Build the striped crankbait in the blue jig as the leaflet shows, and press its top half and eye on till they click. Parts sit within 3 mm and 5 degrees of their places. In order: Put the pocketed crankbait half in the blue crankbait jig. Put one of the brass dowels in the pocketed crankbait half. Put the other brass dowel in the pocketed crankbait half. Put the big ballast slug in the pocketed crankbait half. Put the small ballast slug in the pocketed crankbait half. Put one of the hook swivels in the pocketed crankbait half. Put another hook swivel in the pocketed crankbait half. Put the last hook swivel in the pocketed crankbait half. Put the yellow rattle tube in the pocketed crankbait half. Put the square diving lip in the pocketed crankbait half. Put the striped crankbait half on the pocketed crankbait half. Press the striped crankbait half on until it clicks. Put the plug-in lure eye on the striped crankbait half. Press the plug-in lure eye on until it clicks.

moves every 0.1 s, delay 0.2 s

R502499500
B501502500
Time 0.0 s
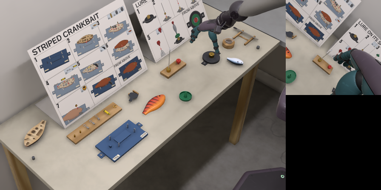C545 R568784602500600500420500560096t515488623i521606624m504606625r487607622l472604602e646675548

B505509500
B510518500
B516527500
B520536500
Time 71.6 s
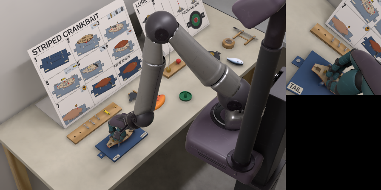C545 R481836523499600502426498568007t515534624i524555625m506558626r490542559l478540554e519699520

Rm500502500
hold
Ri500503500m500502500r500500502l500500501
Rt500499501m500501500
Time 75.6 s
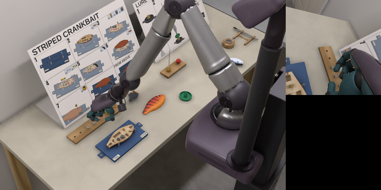C545 R463828540501600500401501487010t517529607i517566608m506543574r490540566l479539560e538704560

R474512531499463500500t500501500i500499500m500501500r500500501l500501500
R481516523499468500500t501503500m500500501r500500501l500500501
R488517515499474500500t501504500l500500501
R494516508500481501500t500500499i500499499
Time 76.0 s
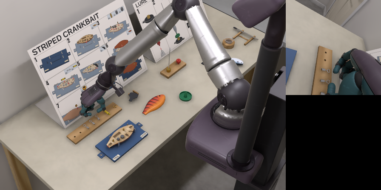C545 R454831550501600501415502447011t517527606i518563608m506544573r490540565l479539559e542726579

R498513504500486501500t500502499i500497499m500500497r500500497l500500498
R500510501500491500500t500501500i500499500m500501500r499500500l501500500
R500507500t500503500i500498500m500500499r500500498l500500499
Rt500501501i500502501m500500502r500500501l500500501
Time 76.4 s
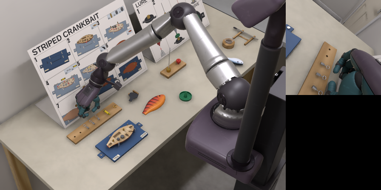C545 R451836553501600501429501430008t517530605i518562607m506543572r490540565l479539559e541736582

Rr500500501
hold
hold
R499507497500498500500
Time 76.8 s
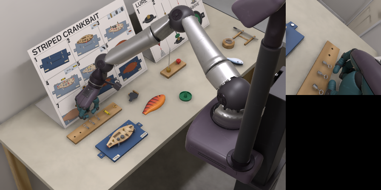C545 R451838553501600501431502428007t517531606i518564608m506543574r490540566l479539559e541737582

R498514495500497500500
R497518494
R498517495501498501500
R499514497
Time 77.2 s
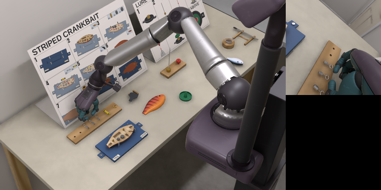C545 R450841552501600501432502426008t517531607i518564608m506543574r490540566l479539560e539740582

R500510499500499501500
hold
hold
R501500500500500500500
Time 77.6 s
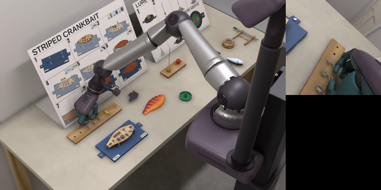C545 R450845551501600501433501426008t517531607i518564608m506543574r490540566l479539560e538743582

hold
hold
hold
hold
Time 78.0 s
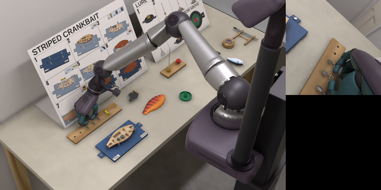C545 R450845551501600501433501426008t517531607i518564608m506543574r490540566l479539560e538743582

Rt500505500i500495500
hold
Ri500494500
Ri501494500
Ri501494500
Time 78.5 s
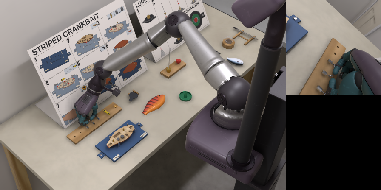C545 R450845551501600501433501426001t517535607i518559608m506543574r490540566l479539560e538743582

Rt500498500i501494499
Rt500499499i500498498
Rt500502498i500497498m500500498r500500498l500500498
Rt500504497m500500497r500500497l501500497
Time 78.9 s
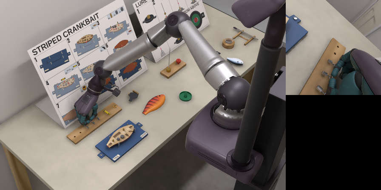C545 R450845551501600501433501426000t517534607i519553608m506543574r490540566l479539560e538743582

Rt501505498i501497499m500500497r500500497
Ri501496498m500500497r500500497l501501497
Rm500500497r500500497
Rm500500497r500500497l500500498
